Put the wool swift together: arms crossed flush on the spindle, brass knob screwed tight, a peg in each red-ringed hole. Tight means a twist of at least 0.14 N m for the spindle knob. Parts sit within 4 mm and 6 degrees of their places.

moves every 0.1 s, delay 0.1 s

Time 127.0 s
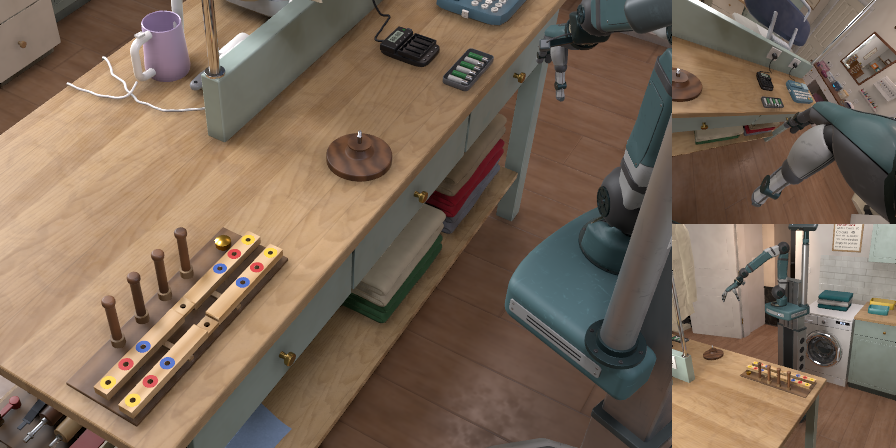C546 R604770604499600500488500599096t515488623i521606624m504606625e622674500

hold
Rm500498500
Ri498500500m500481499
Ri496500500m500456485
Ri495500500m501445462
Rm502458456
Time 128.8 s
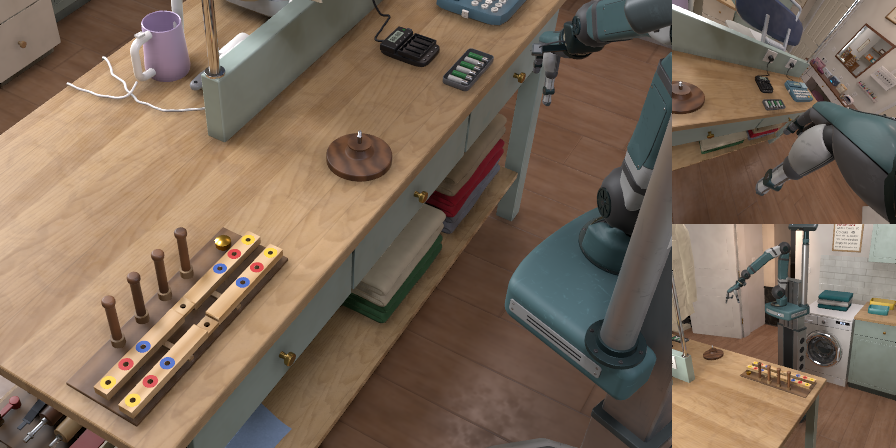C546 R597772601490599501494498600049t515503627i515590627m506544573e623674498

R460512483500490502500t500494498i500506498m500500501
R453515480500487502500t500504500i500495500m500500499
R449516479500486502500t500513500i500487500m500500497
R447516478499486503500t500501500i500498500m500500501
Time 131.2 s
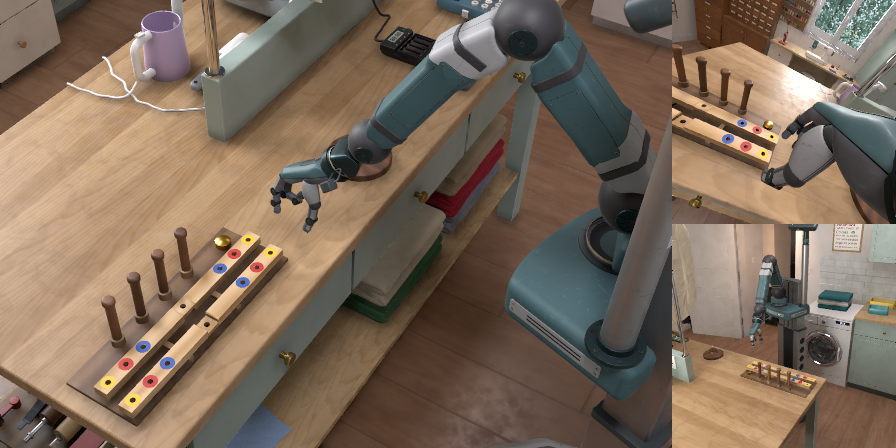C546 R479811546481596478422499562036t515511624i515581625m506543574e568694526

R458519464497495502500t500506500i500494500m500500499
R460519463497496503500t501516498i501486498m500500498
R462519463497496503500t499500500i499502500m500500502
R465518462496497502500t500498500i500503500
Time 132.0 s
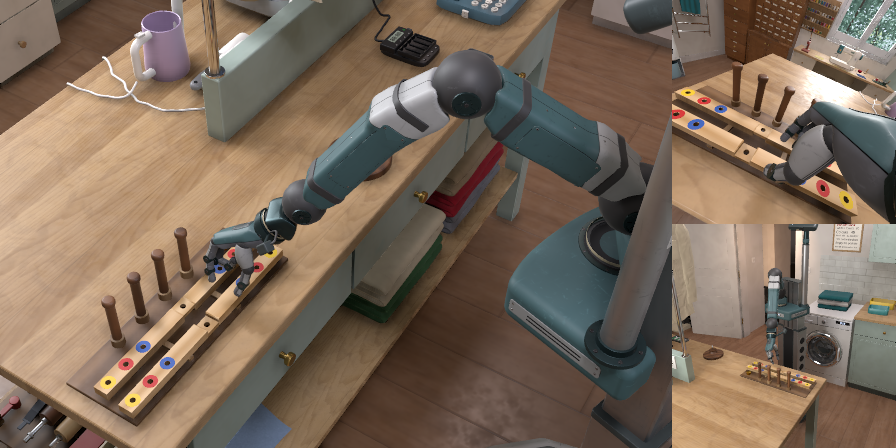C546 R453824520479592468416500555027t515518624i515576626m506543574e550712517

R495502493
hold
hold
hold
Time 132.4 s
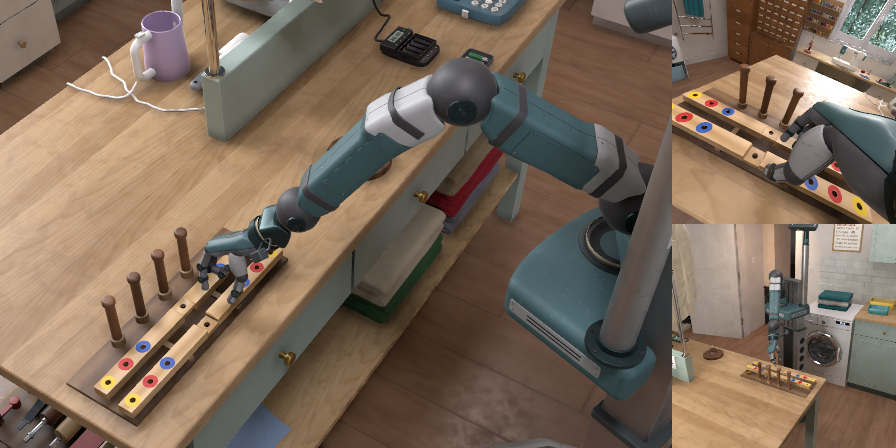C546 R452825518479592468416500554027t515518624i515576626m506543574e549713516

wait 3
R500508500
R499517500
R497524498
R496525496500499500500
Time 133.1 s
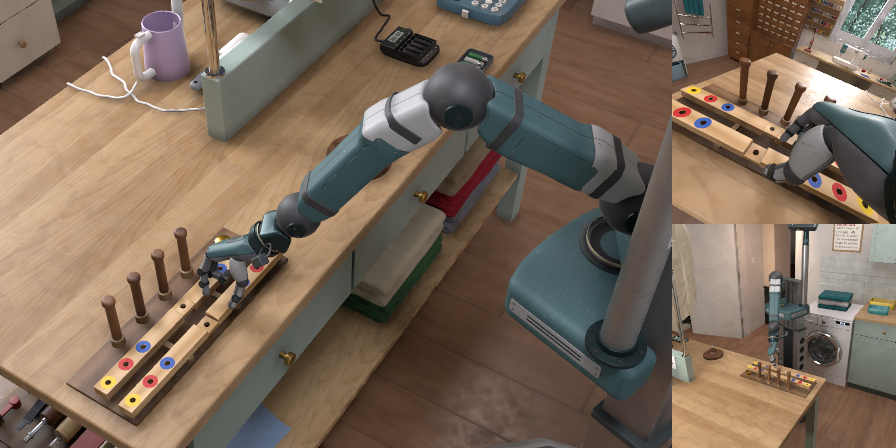C546 R451830518479592468416500554027t515518624i515576626m506543574e546717517

R498523497
R499517499t500501500i500499500
R499510500t500508499i501492499m500500499
R498504501t500504500i500495500m500500499
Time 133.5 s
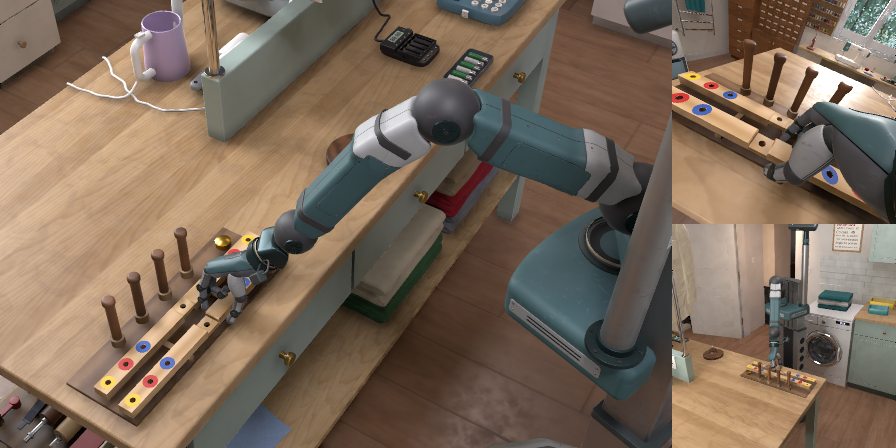C546 R450838517480592467415500553024t515520624i515574625m506543574e543723516

Rt500510499i501490498m500500499
R499500501t500501500i500499500m500500501
R499499501t500505499i500493499m500500499
Rt501512497i501487497m500500497
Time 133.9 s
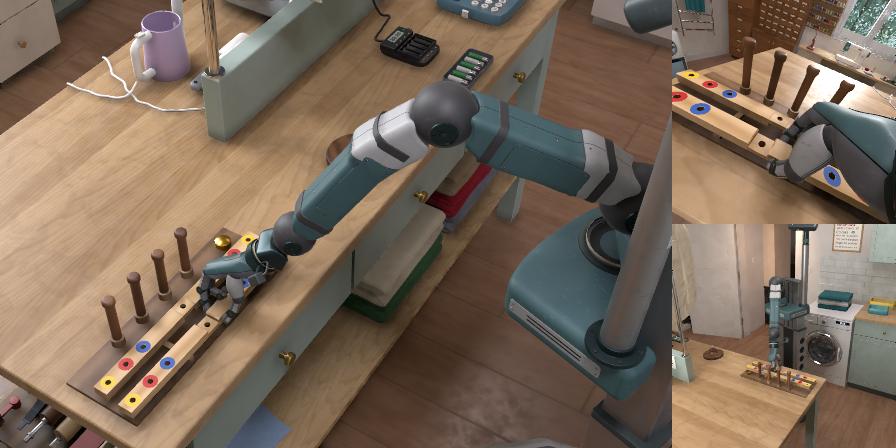C546 R450838517480592468415500553016t515525624i516568625m506543574e543724516

R500499501
Rt501514497i502486496m500500497
Rt503525492i504476491m500500497
Rt503530489i505471488m500500497
R500500500t504533487i505468486m500500497
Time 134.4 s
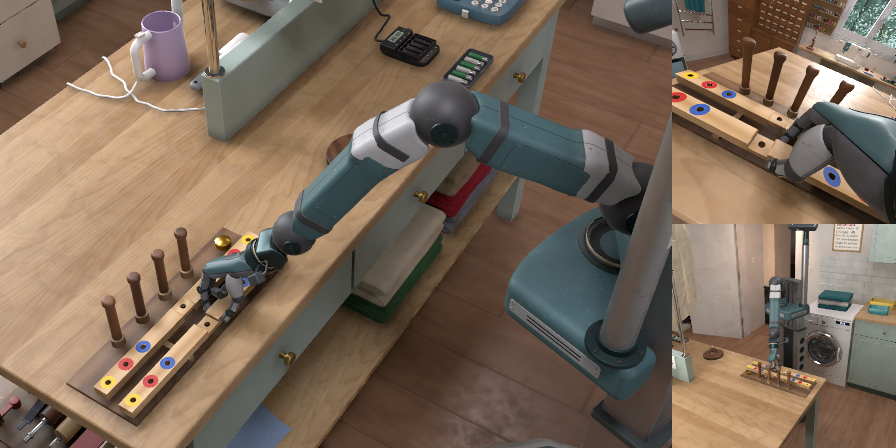C546 R450838517480592468415500553013t516527623i516566625m506543569e543723517

Rm500500497
Rt504533487m500500497
Rm500500497
hold
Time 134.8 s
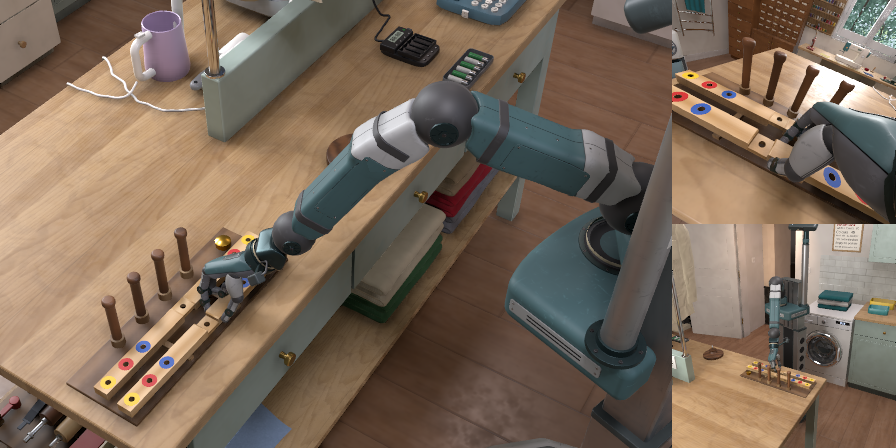C546 R449838517480592468415500553012t515527624i515566624m506543565e543724517

hold
R501491501m500501499
R502483503500501500500
R508476513500503500500
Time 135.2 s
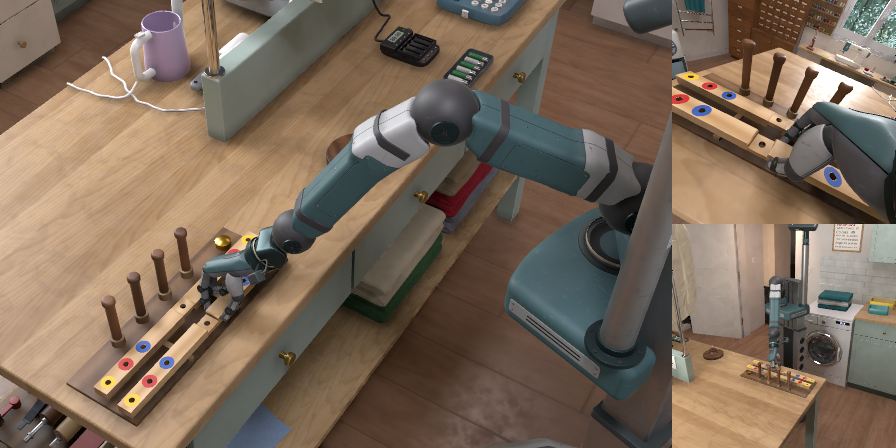C546 R450835517479592468415500553012t515527624i515566624m506544563e544721517

R517474524500505500500
R524474534500507500500
R527476539500508500500
R528477541500508500500
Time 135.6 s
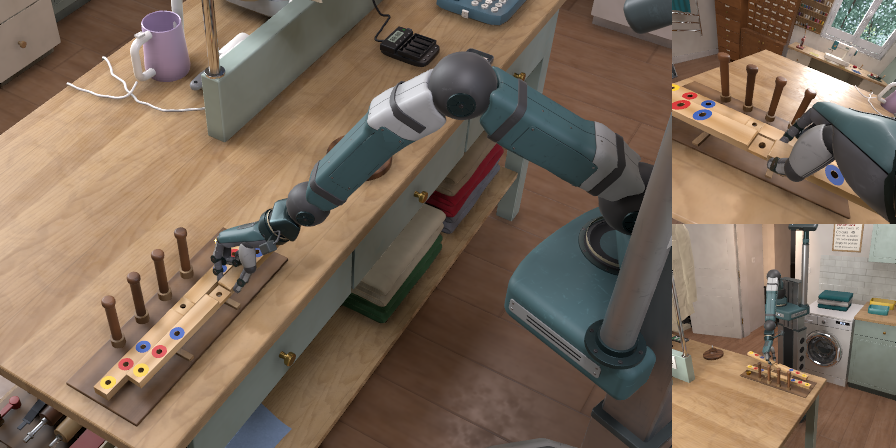C546 R458825530477592469420500560013t515527624i515566624m506544563e551710522

R529477542500509500500
R529477542500509500500
R530477542499509500500
R529477542500510500500
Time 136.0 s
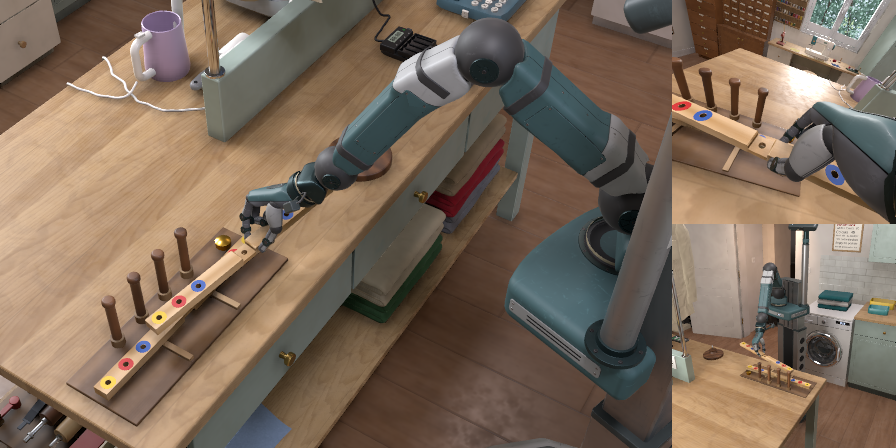C546 R470816547472592472428500570013t515527624i515566624m506544563e561701528

R529477543500510500500
R529477543500510500500
R529478543500510500500
R529480542500510501500
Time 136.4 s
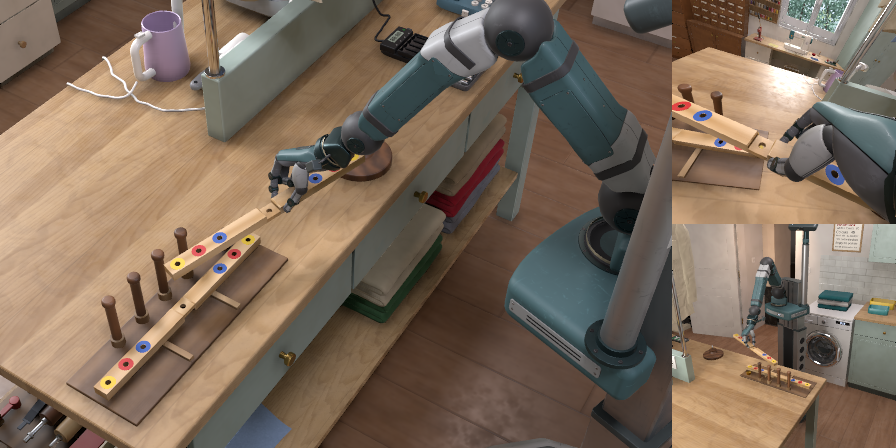C546 R481807564468592476439500579013t515527624i515566624m506544563e571693532

R529484541499511501500
R526490536499510501500
R521495530499508501500
R516498522500506501500
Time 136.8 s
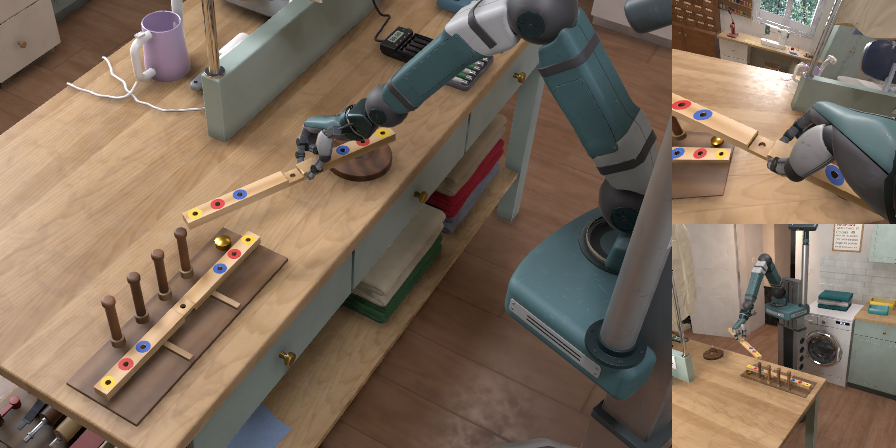C546 R491802579464591479450500587013t515527624i515566624m506544563e578690536

R514500519500505501500
R516501522500506501500
R520504528499508501500
R525508536499510501500
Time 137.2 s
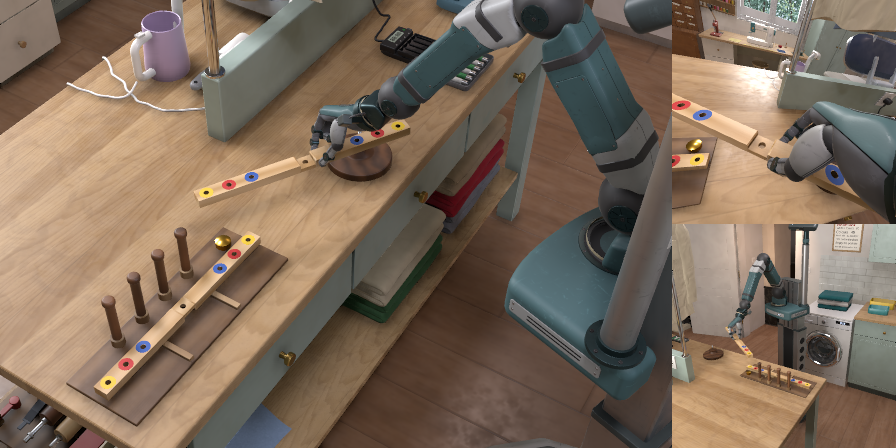C546 R497803588461590482458500591013t515527624i515566624m506544563e580690539

R528512542500511501500
R528515545500511501500
R528516545500511501500
R529517545500511501500
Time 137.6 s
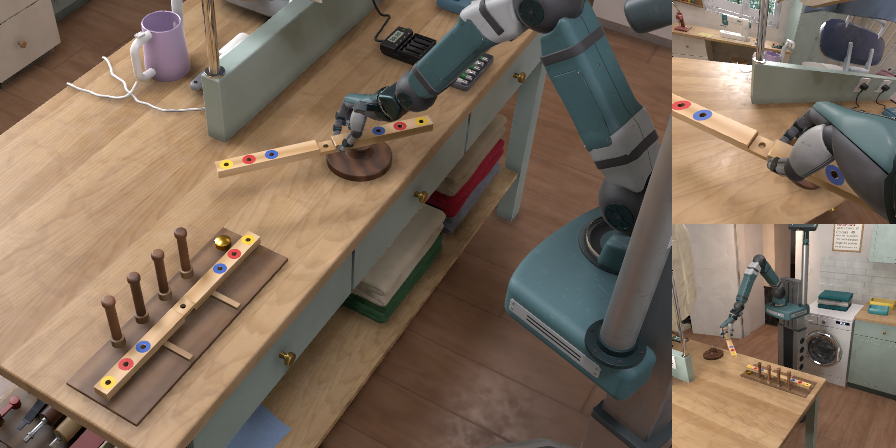C546 R508808605457590488473500596013t515527624i515566624m506544563e581693547

R529517546500511501500
R528517544500510501500
R526516542501509500500
R522513534501507500500
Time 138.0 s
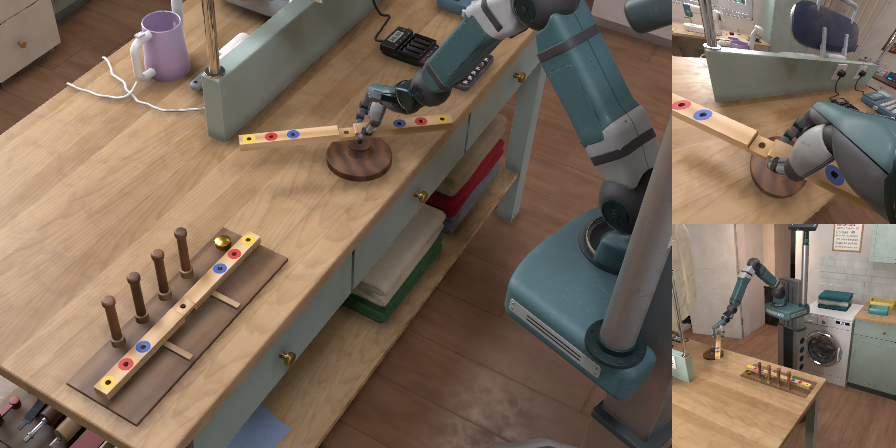C546 R518816623455589494487500599013t515527624i515566624m506544563e582699557

R517509526500506500500
R512505517500504500500
R508503510
R504501505501501500500t503533486m500501500
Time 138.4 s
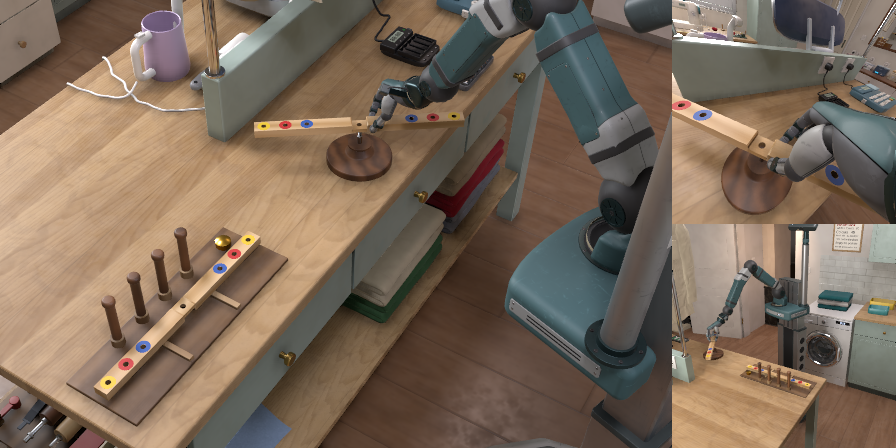C546 R524819631455589496492500600013t515527624i515566624m506544563e583702562

hold
hold
hold
hold
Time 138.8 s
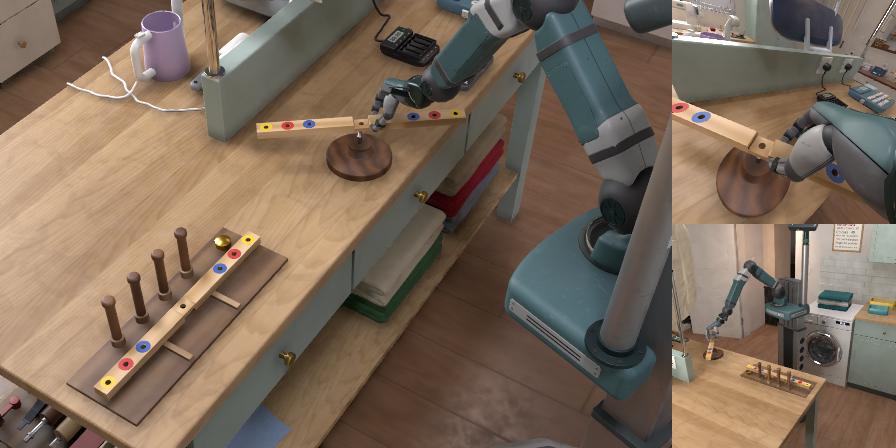C546 R524819632455589497493500600013t514528623i515566625m506545563e583703562

R500500500
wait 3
R499503499500501502500
R498508498500502503500
R498511499
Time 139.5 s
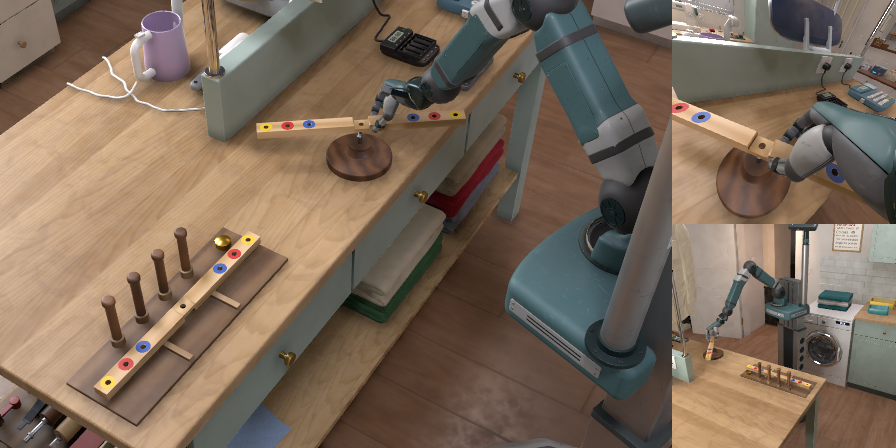C546 R524820631453588498494500600013t514528623i515566625m506545563e583704563

R499510500
R500510500
R500511500
R500511500
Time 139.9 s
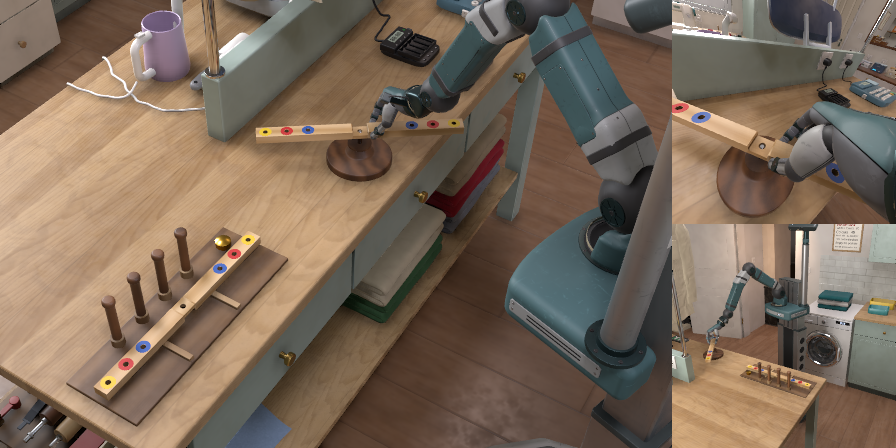C546 R523825631452588498494499600013t514528623i515566625m506545563e581707565

R500512499
R500510500
R500508500
hold
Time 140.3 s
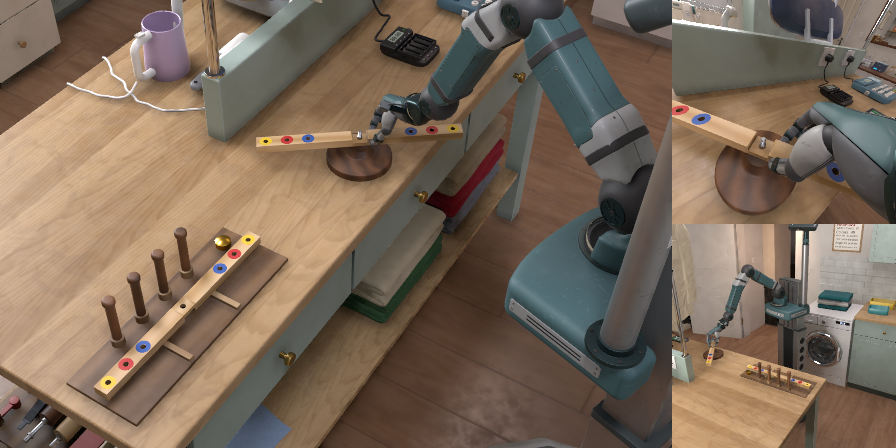C546 R523829631452588498494500600013t514528623i515566625m506545563e580710566

hold
hold
hold
hold
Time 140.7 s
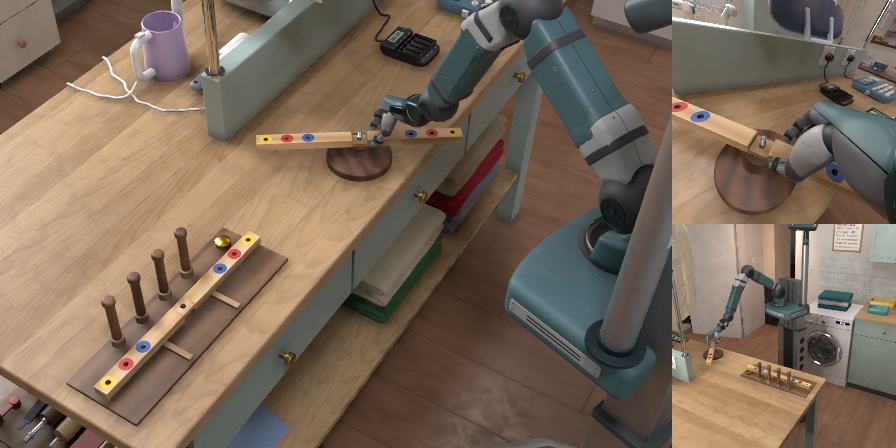C546 R523829631452588498494500600013t514528623i515566625m506545563e580710566

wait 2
Rt502517495i503483495
Rt500501500i500499500
Rt500498500i500502500
Rt500496500i500504500
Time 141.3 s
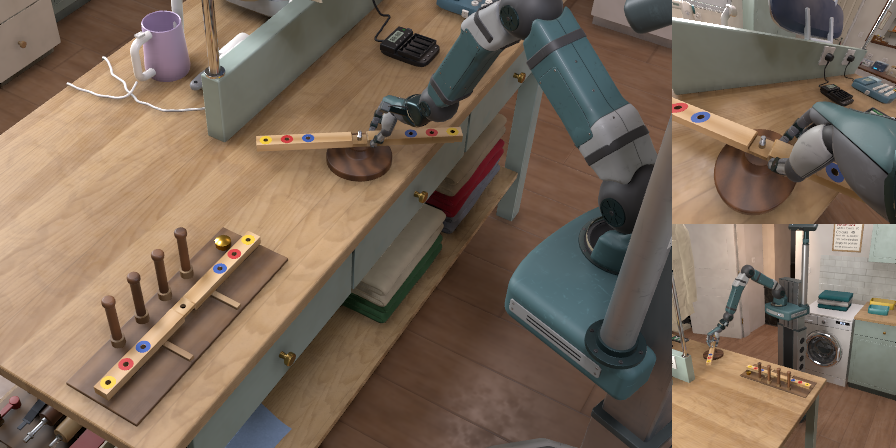C546 R523829631452588498494499600015t514527624i515568625m506545563e580710566

hold
hold
Rt500497500i500499500m500499504
Rt501498500i500499500m500498507
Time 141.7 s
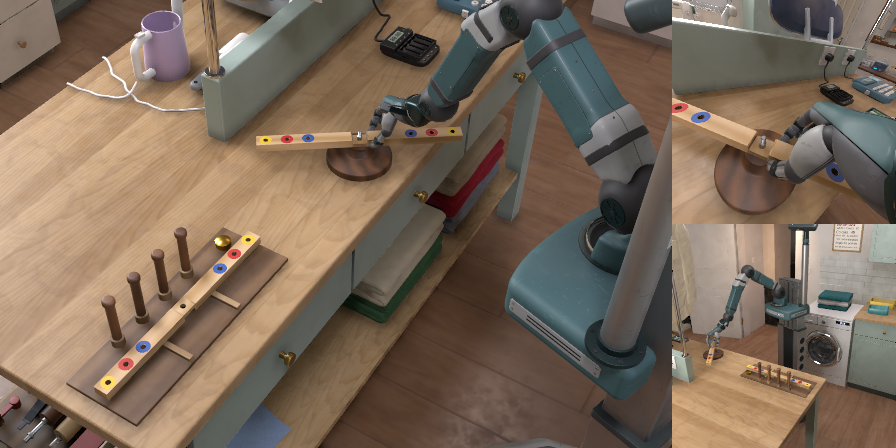C546 R523829631452588498494499600020t514523624i515571625m506545564e580710566

R500500500500499499500i500500501m500498508
R500500501501496496500i500501500m500500503
R499499502501492492500m500500502
R498498504502488488500t500500501m500500502
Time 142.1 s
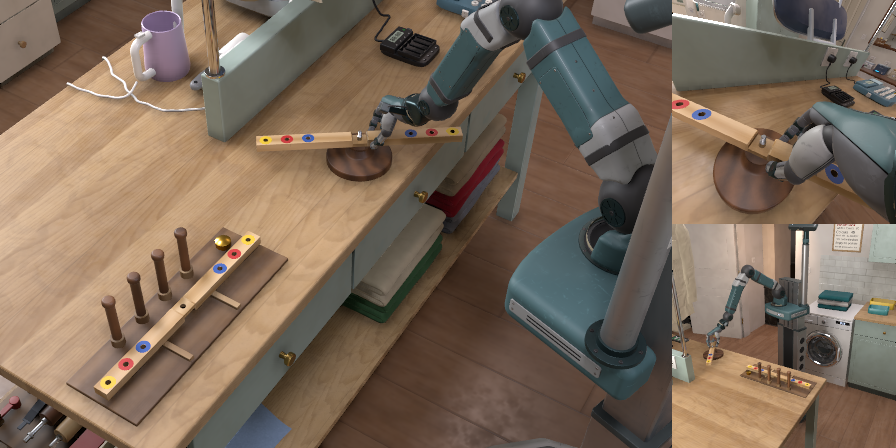C546 R523829632458590496489499599020t515522624i515571625m506543570e580710566

R497498505503484484500m500500502
R497498506504480482500m500500502
R496498507506476481500m500500502
R496499507508474481500t500502500
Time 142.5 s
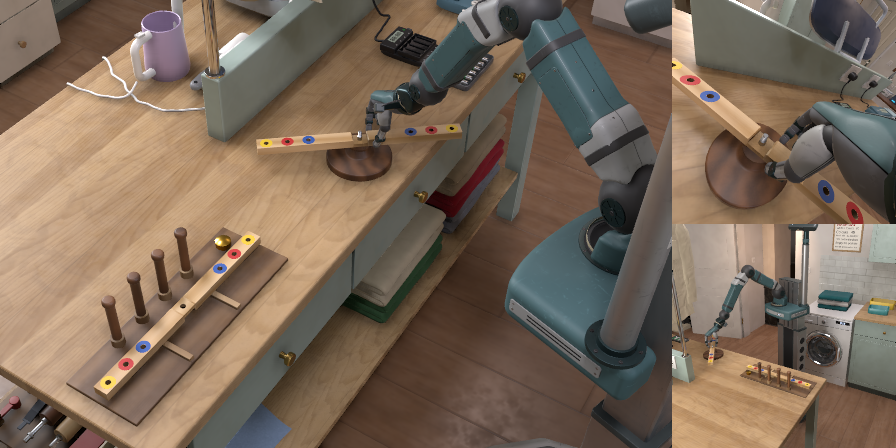C546 R523829634482598494462499593022t515521625i515571625m506543573e579710566

R495499507510472482500m500501501
R495500506511472483500t500503499
R494500506513472484500
R493500505515472485500t500503499
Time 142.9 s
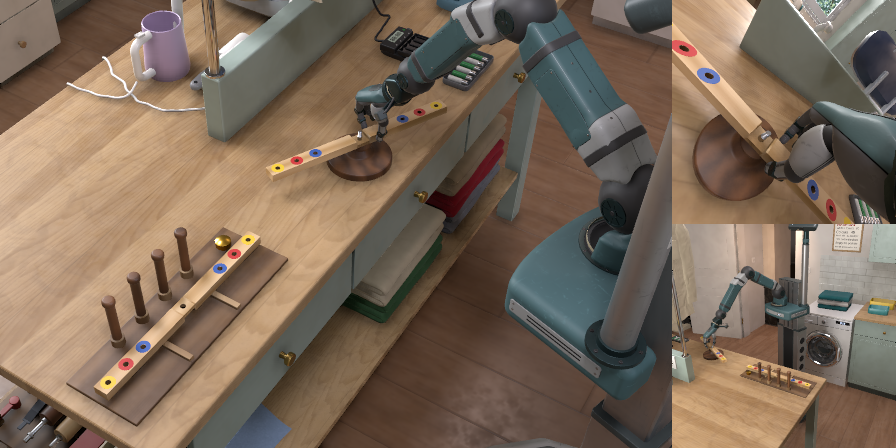C546 R522829637507599508430500571021t515521624i515571625m506544574e578712567

R493500504517472487500
R493501502519473488500t500503500
R493502501521475490500
R493503500523477491500
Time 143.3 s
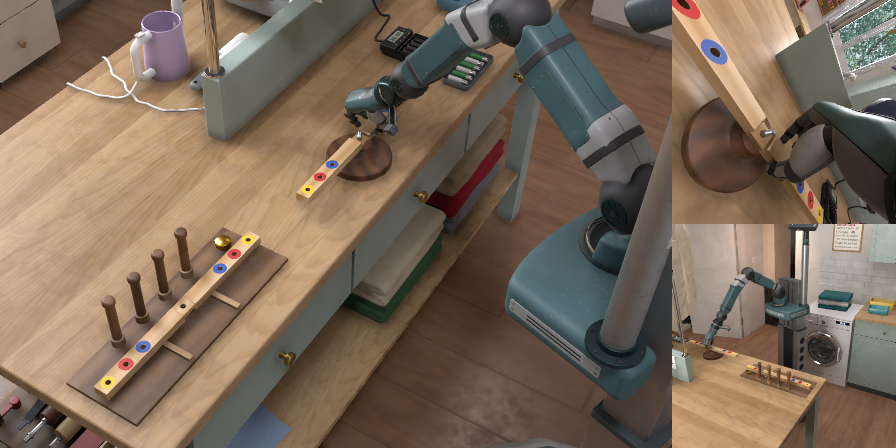C546 R520829639515591538408499540020t515523624i515571625m506544574e576713566

R494503498523479493500
R495503498521482494500
R495502498518487495500t500501500
R494502498514490497500
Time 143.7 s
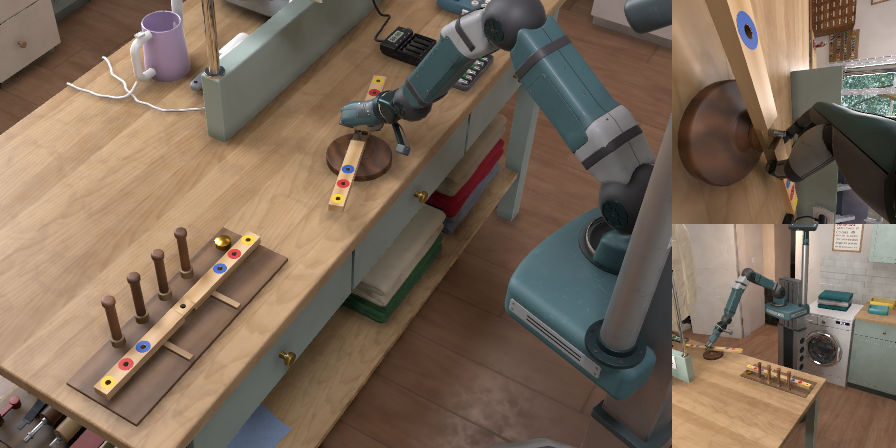C546 R517829640510575566401500515019t515524624i515571625m506544574e573715566

R494501499510493499500t500503500i500498500
R495501499506496499500t500509498i501491498m500500498
R497501499503498500500t501517496i502484497m500500497
Rt502518495i502484496m500500497
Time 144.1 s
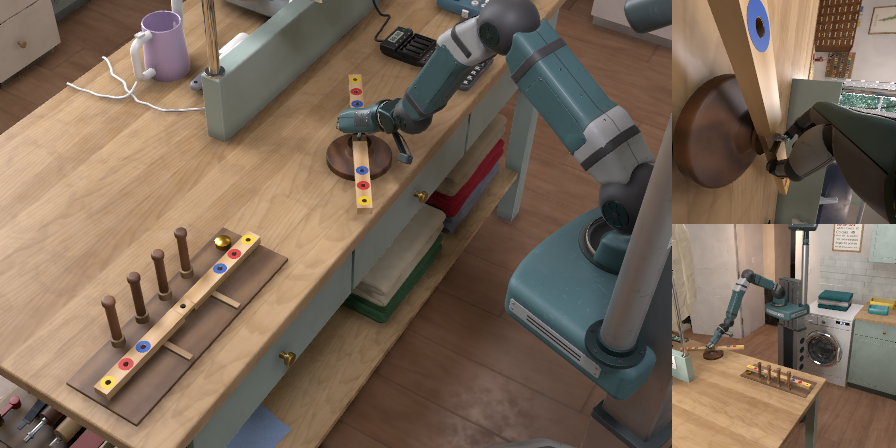C546 R515830640506567574400500508014t515526624i516567624m506544572e572717566

R500501500t501498500i500503501m500500502
Rt501497501i499504501m500500502
R501502500i499504501m500500502
Rm500500502
